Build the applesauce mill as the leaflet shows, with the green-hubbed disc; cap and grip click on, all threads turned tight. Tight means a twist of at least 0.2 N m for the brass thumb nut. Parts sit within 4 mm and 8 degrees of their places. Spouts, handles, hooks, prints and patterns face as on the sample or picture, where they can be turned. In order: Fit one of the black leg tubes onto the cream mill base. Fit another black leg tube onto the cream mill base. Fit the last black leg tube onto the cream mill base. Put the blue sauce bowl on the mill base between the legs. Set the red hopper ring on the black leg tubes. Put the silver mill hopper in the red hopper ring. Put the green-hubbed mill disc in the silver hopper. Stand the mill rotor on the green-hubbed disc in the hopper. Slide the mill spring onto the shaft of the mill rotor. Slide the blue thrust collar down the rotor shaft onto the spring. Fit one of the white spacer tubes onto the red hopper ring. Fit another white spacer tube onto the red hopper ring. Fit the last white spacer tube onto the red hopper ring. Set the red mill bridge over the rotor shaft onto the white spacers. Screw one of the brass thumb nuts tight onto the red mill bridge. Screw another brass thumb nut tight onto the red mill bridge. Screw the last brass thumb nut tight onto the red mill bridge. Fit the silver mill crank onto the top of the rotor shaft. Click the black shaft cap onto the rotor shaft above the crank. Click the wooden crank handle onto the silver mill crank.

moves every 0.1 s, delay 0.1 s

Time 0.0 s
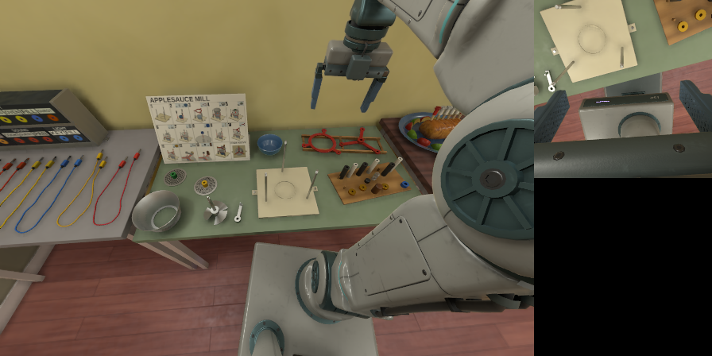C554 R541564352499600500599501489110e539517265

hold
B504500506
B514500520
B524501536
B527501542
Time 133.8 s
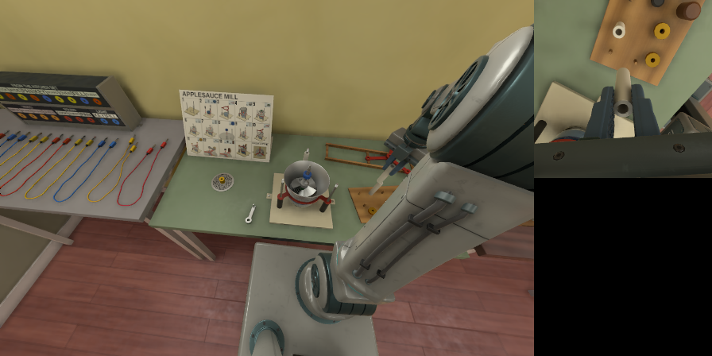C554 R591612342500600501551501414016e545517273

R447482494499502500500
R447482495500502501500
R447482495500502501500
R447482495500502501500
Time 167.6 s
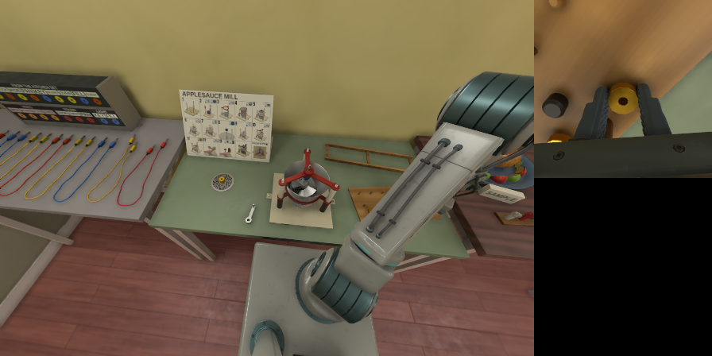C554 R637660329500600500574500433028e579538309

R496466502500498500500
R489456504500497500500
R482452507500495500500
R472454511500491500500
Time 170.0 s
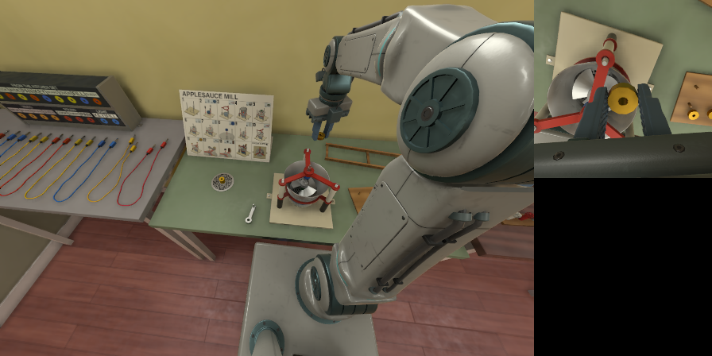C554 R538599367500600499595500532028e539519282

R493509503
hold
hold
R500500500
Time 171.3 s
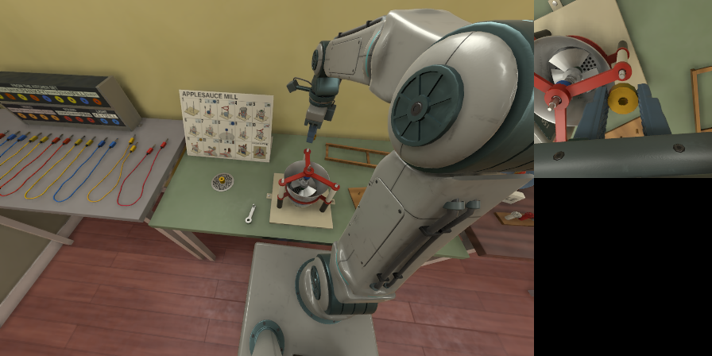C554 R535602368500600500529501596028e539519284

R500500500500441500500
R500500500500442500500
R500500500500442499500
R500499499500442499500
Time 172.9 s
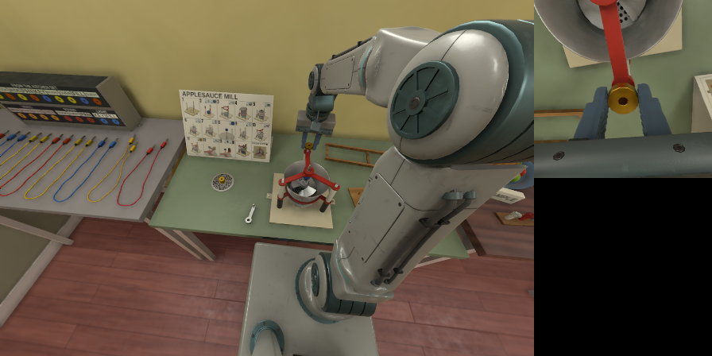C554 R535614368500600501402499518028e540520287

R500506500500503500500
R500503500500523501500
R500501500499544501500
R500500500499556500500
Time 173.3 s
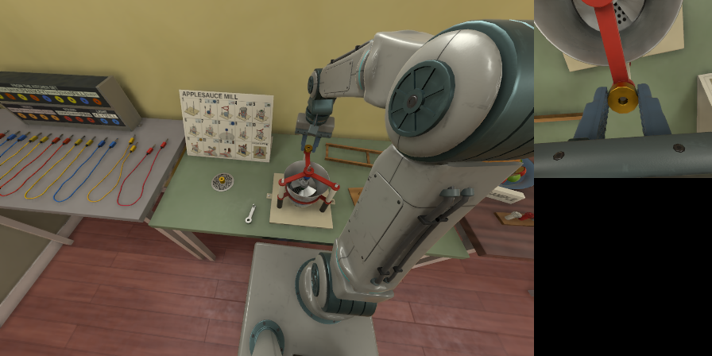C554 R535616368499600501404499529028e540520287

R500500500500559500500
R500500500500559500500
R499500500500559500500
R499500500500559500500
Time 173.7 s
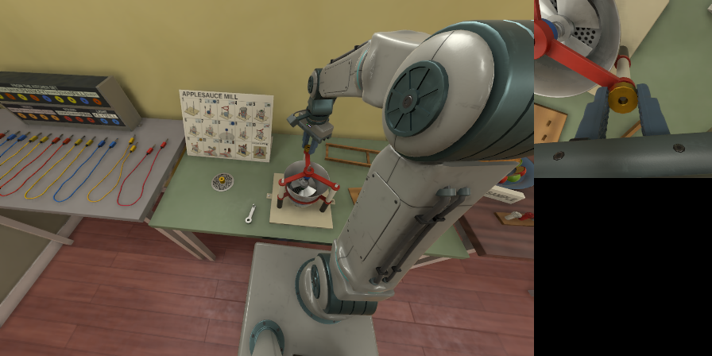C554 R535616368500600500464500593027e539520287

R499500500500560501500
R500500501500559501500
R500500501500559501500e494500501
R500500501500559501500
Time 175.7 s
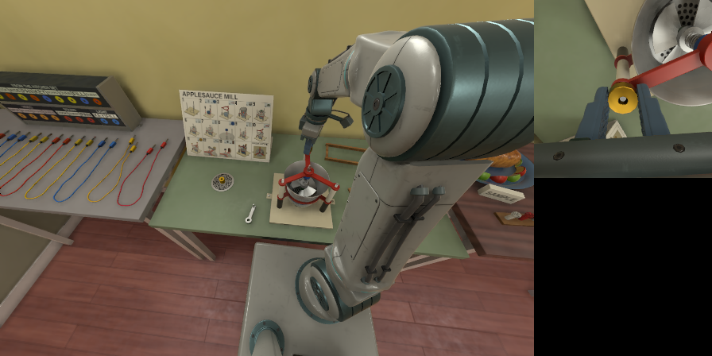C554 R535616368500600500438499421027e534520288

R500501500501555500500
R500501500500536500500
R500501500500515500500
hold
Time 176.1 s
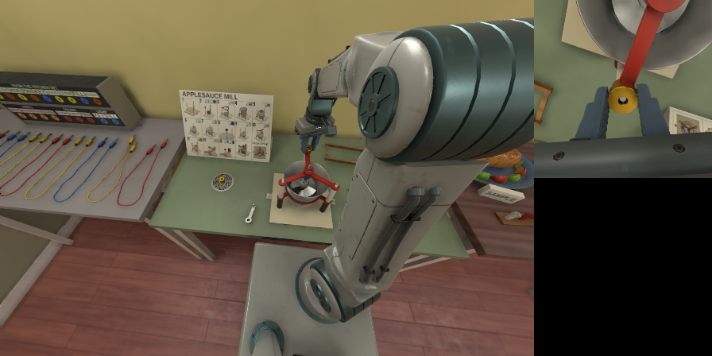C554 R535616368500600500404500471027e533520288

hold
R500501500500500500510
hold
hold
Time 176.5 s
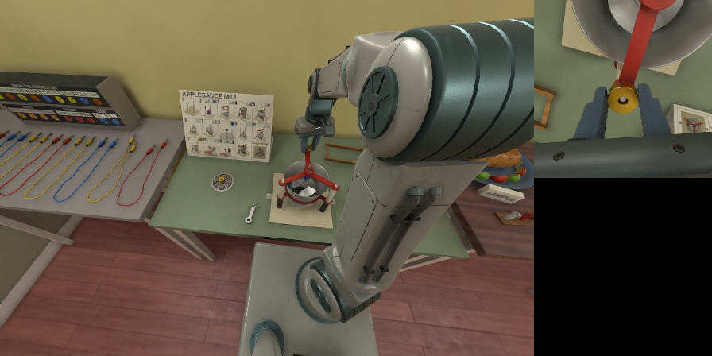C554 R535616368500600500403500474037e533520288

hold
R500500500500496500500
R500500500500477500500
R500499500500456500500
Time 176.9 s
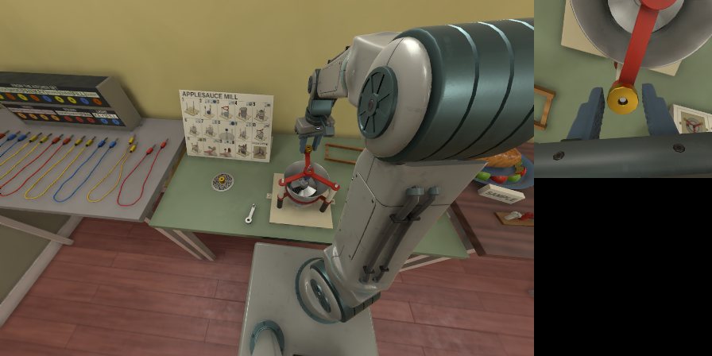C554 R535616368500600500404500472037e533520288

R501499500500444500500
R501499500500441500500
R500500500500441500500
R499500500500442500500
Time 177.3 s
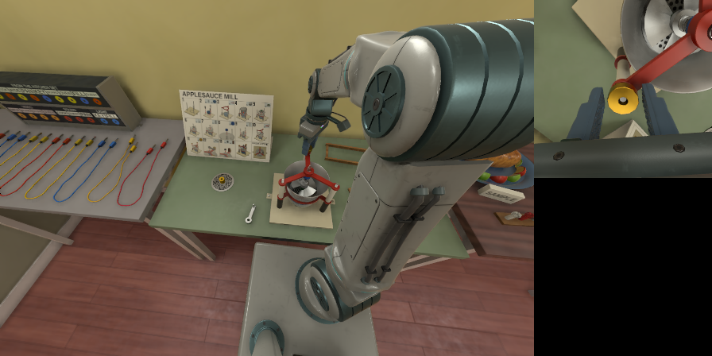C554 R535616368500600500444500417037e534520288

R500500500500442500500
R501500500500442500500
R500500500500441500500
R500500500500441500500
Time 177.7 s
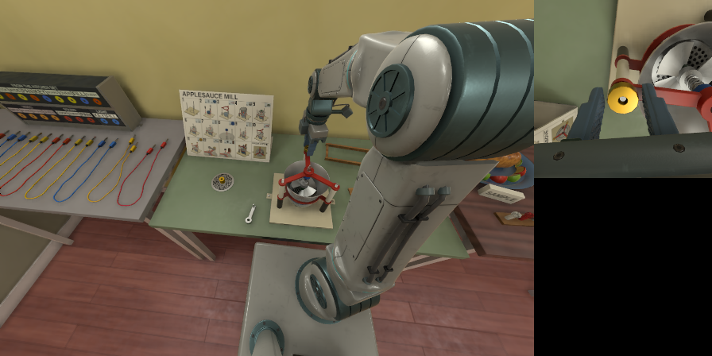C554 R535616368499600500523500403037e536520288

R500499500500442500500
R500499500500442500500
R500500500500442500500
R500500500500442500500
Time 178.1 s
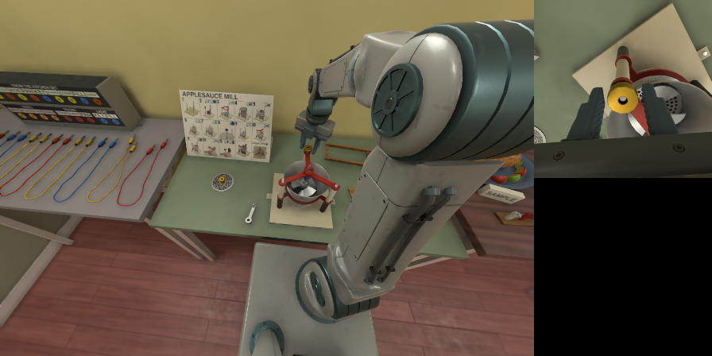C554 R535616368499600500587501451037e537520287

R500500500500442500500
R500500500500441499500
R500500500500441499500
R500500500500442500500
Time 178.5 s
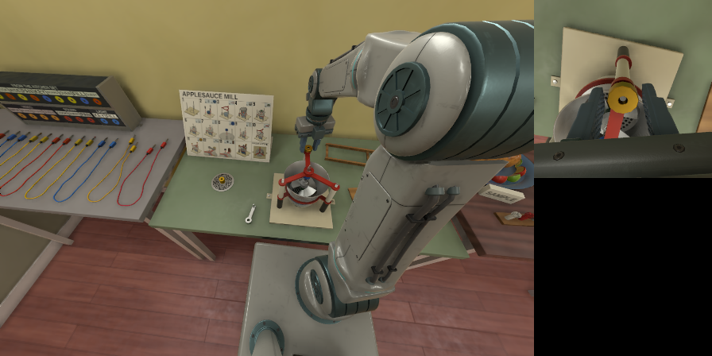C554 R535616368500600500592500540037e538520288

R501500500500442500500
R501500500500442500500
R500500500500441500500
R499500500500441500500
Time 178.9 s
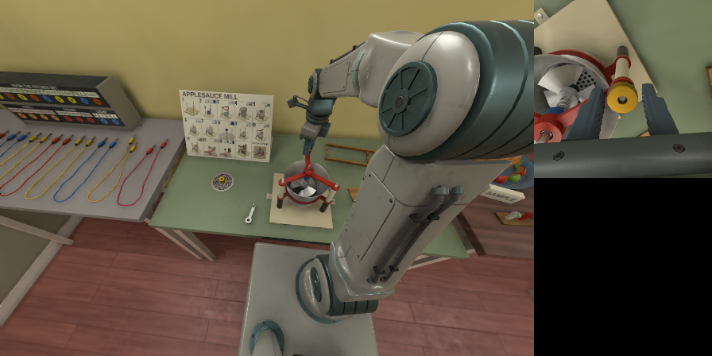C554 R535616368499600500543500590037e539520288

R500500500500442500500
R500499500500442500500
R500499500500442500500
R501500500500442500500
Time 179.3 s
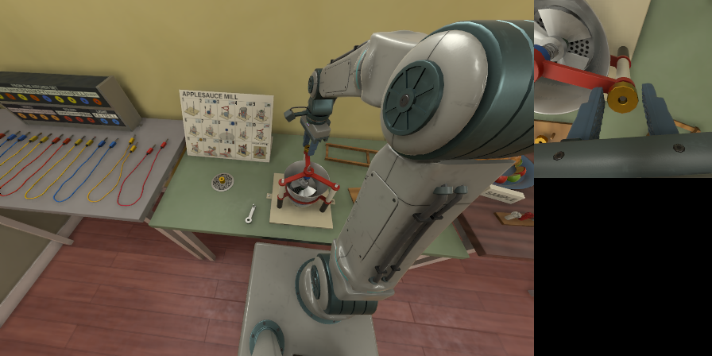C554 R535616368499600500463500593037e540520288

R500500500500441500500
R500500500501445500500
R500500500501464500500
hold
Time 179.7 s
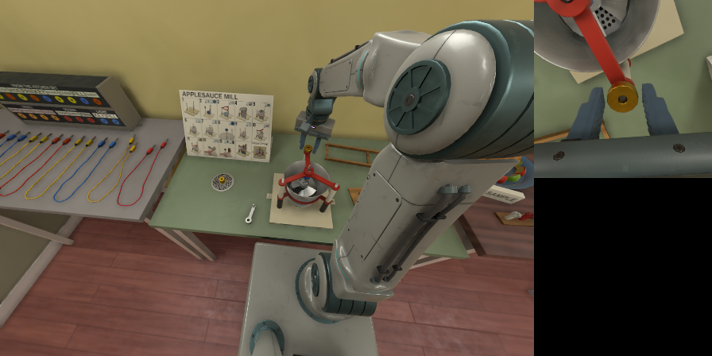C554 R535616368499600500407499537037e541520288

hold
R500500500500500500478
hold
hold
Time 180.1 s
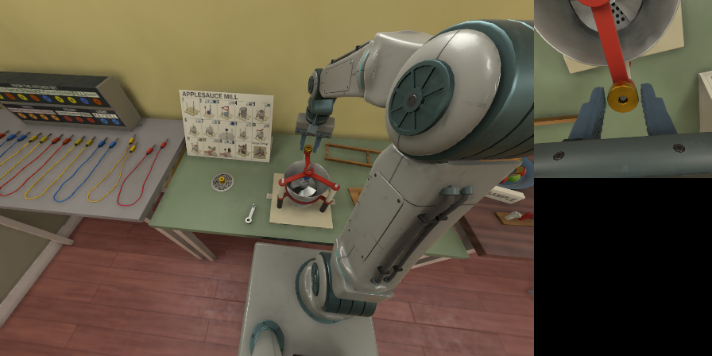C554 R535616368499600500403499525029e541520288

hold
R500500500500504500500
R500500500500523500500
R500500500500545500500e494500500
R500500500500557500500
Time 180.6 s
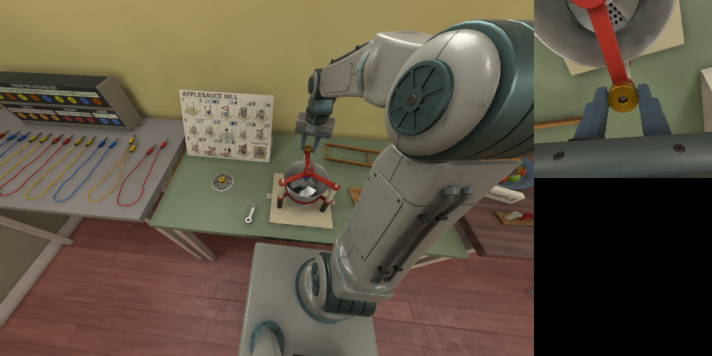C554 R535616368499600500410499544029e540520288

R500500500500559500500
R500500500500559501500
R500500500500559500500
R500500500500559500500
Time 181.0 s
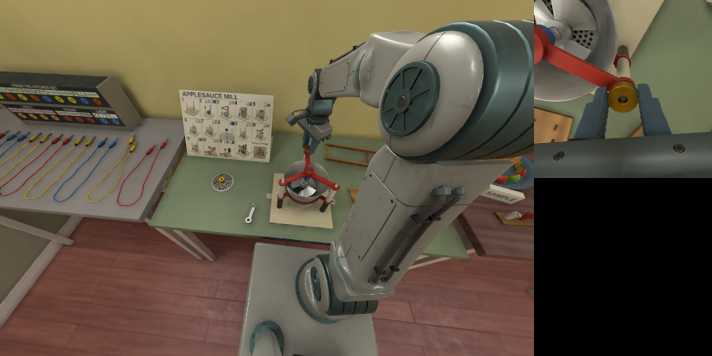C554 R535616368500600500462500593029e539520288

R500500500500559500500
R500500500500559501500
R500500500500559501500
R500500500500559500500
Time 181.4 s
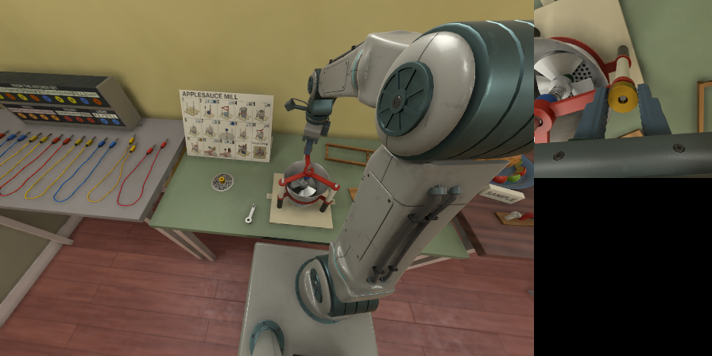C554 R535616368500600500543500590028e538520288

R500500500500559500500
R500500500500560500500
R500500500500560500500
R500500500500559500500
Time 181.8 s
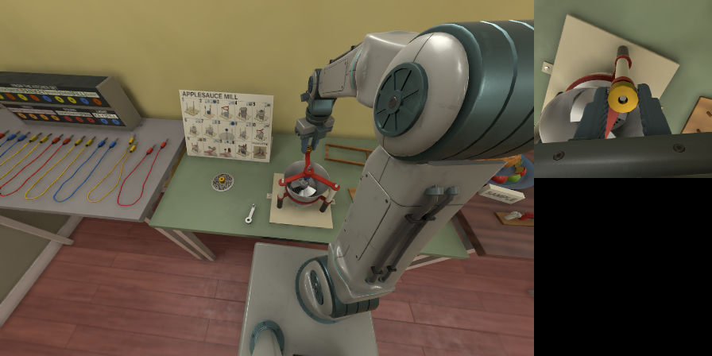C554 R535616368500600500598500518028e537520288

R500500501500559500500
R500500501500559500500
R500500500500559500500
R500500500501559500500
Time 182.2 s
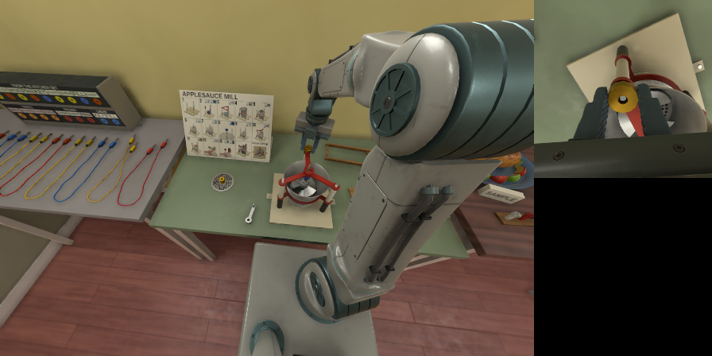C554 R535616368500600500580500440028e536520288

R500500500501559500500
R501500500500559500500
R501500500500559501500
R501500500500560500500
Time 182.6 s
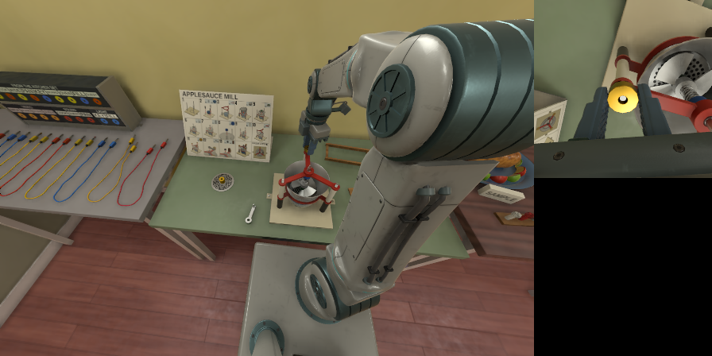C554 R535616368500600500520500402028e535520288

R501500500500560500500
R500500500500559500500
R500500500500559500500
R500500500500559500500
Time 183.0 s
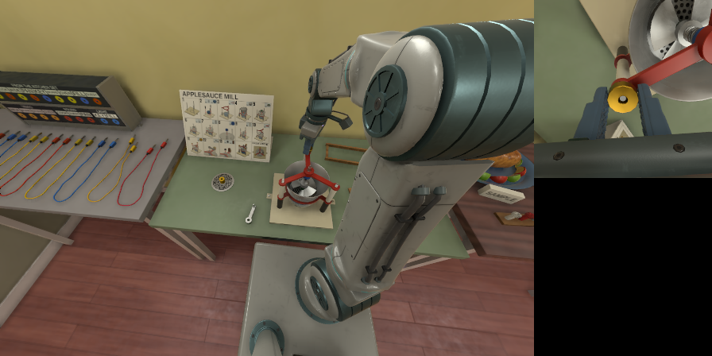C554 R535616368499600500432500426028e534520288

R500500500500555500500
R500500500500536500500
R500500500500515500500
hold
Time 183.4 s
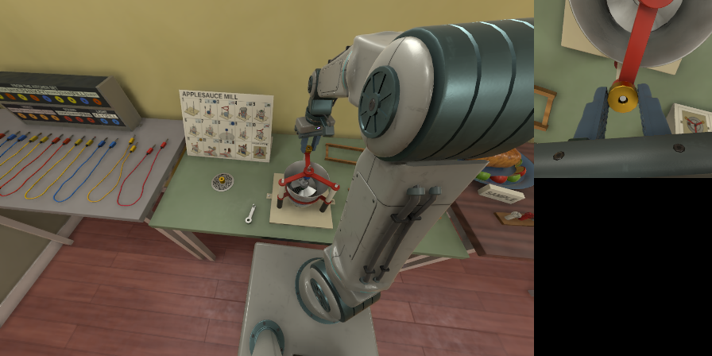C554 R535616368499600500402500480028e533520288

hold
R500500500500500500510
R500500500500500500508
R500500500500496500500
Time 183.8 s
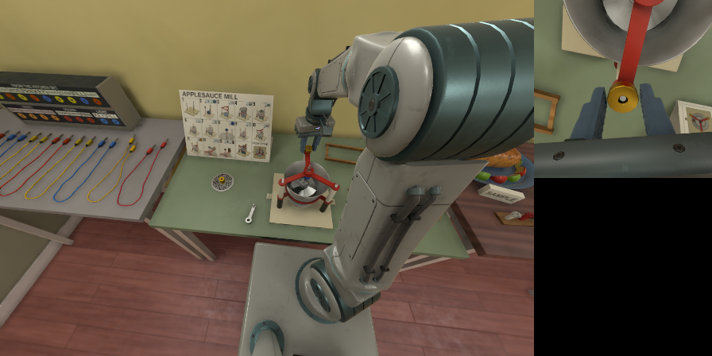C554 R535616368499600500402500481038e533520288

R500500500500478500500
R501500500500458500500
R501500500500447500500
R500500499500445500500
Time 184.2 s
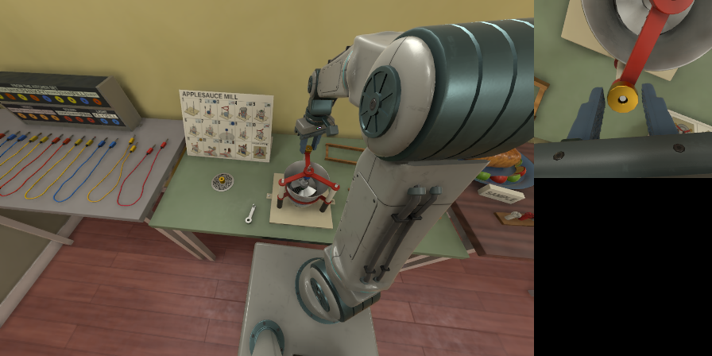C554 R535616368500600500416500445036e534520288

R500500499500445500500
R500500500500445500500
R500499501500445500500
R500499500500445500500
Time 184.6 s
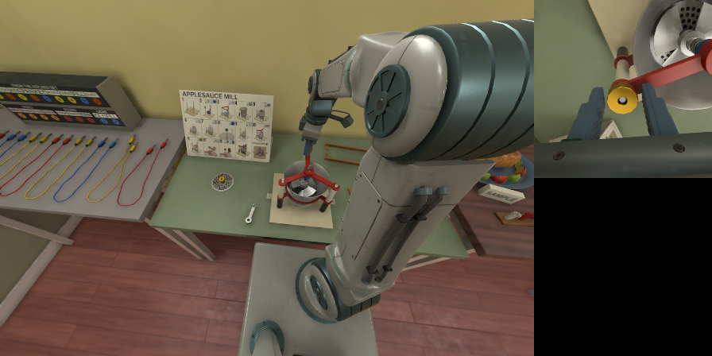C554 R535616368500600500469500405036e535520288

R500500500500445500500
R500500500500445500500
R500500500500445500500
R500500500500445500500
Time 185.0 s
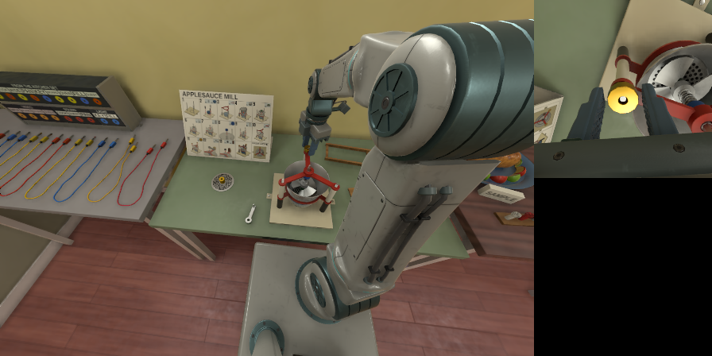C554 R535616368499600500545500411036e536520288

R500500500500445500500
R500500500500445500500
R500500500500445500500
R500500499500445500500
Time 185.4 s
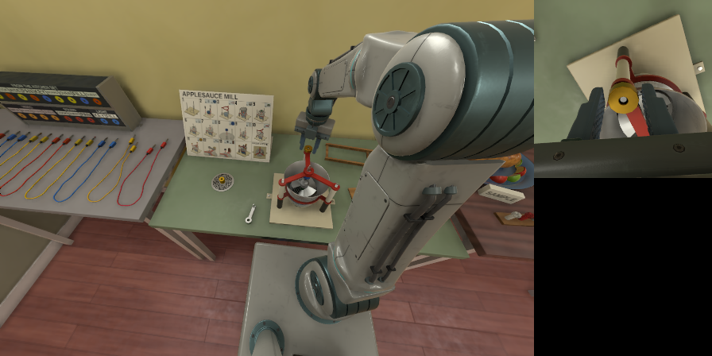C554 R535616368499600500595501468036e537520288

R500500500500444500500
R500500500500444499500
R501500500500445499500e498501500
R501500500500445500500
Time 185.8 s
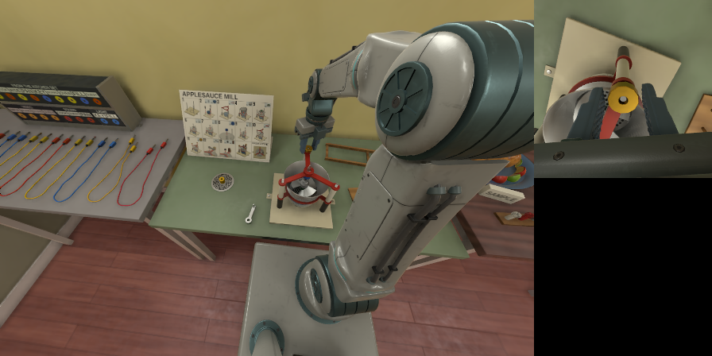C554 R535616368500600500585500552036e538520288

R500500500500445500500
R500500500500445500500
R500500500500445500500
R500500500500445500500
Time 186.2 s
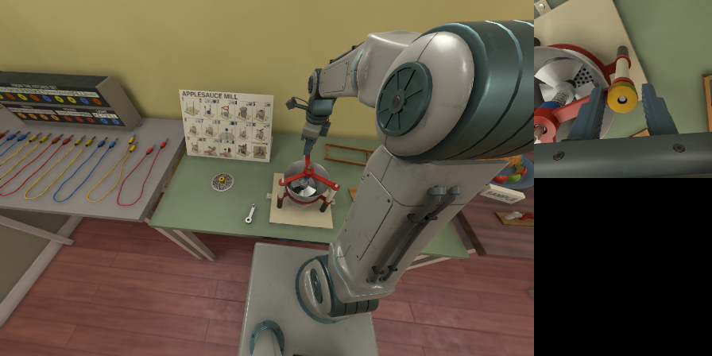C554 R535616368499600500534500594036e538520288

R500500500500445500500
R500500500500445500500
R500500500500445500500
R500500500500445500500
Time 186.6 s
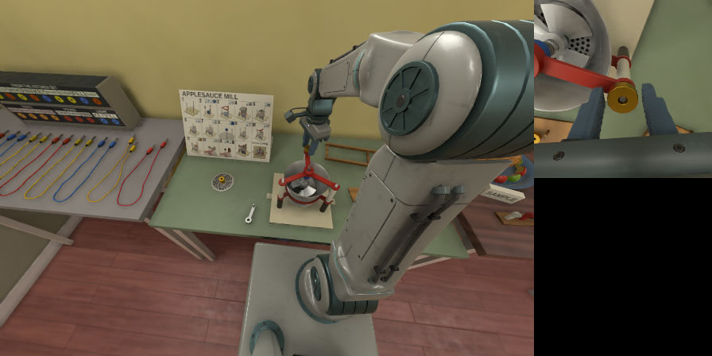C554 R535616368499600500458500591036e539520288

R500500500500445500500
R500499500500448500500
R501499500500466500500
R500500500501486500500
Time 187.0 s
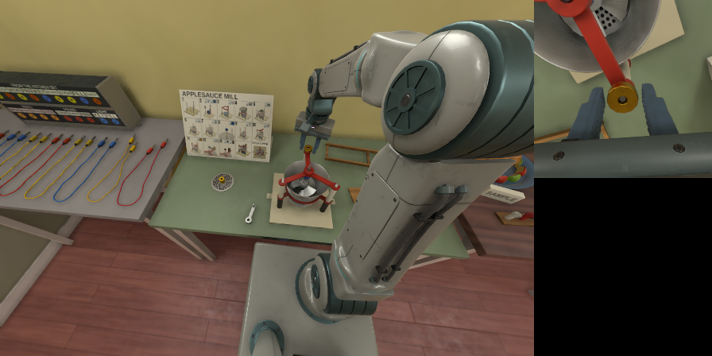C554 R535616368499600500405499530036e540520288

hold
R500500500500500500478
hold
hold
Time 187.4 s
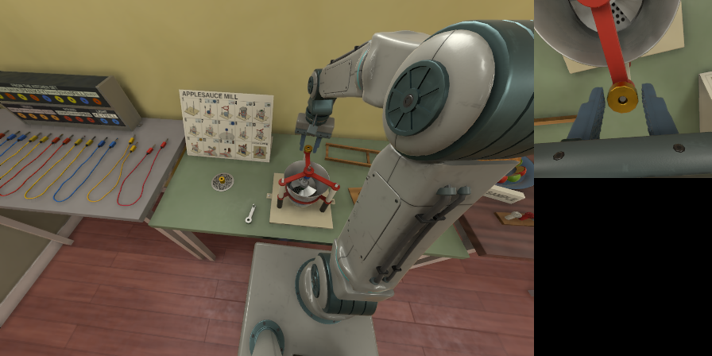C554 R535616368499600500403499524035e540520288

hold
R500500500500504500500
R500500500500524500500
R500500500500545500500
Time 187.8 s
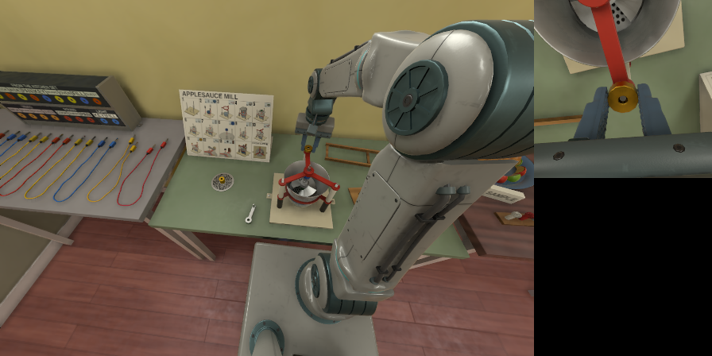C554 R535616368499600500404499529028e540520288

R500500500500556500500
R500500500500558500500
R500500500500559500500
R500500500500559500500
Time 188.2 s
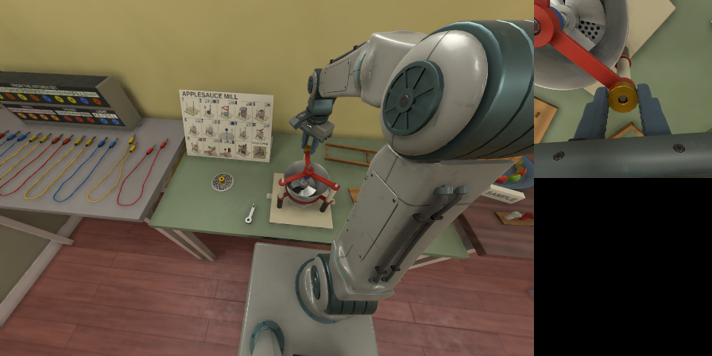C554 R535616368500600500452500588028e539520288

R500500500500559500500
R500500500500559500500
R500500500500560500500
R500500500501560500500
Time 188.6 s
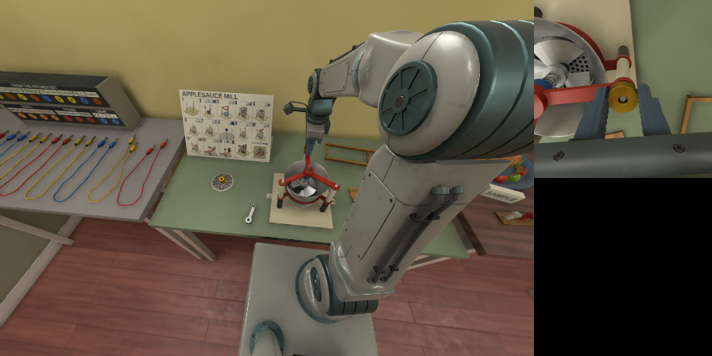C554 R535616368500600500523500597028e539520288

R500500500501559500500
R500500500500559500500
R500500500500559500500
R500500500500559500500
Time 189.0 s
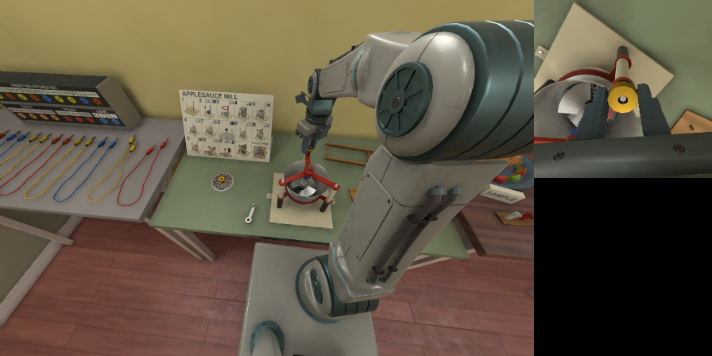C554 R535616368500600500588500548028e538520288

R500500500500559500500
R500500500500559501500
R500500500500559501500
R500500500500560500500
